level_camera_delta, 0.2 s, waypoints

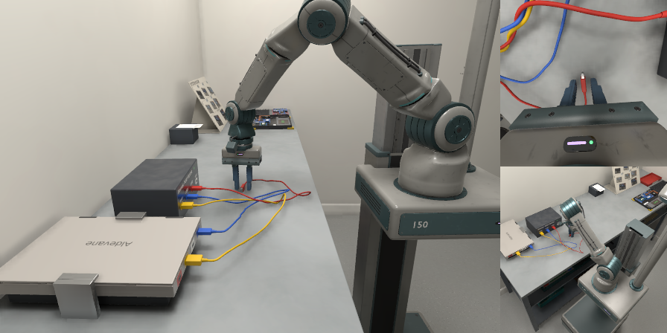R -32 382 930, 0 100 -1, -98 0 19, 27. Base. Camera 398, -1 33 95, 100 3 0

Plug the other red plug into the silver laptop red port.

R500500500500500500473 B500500500
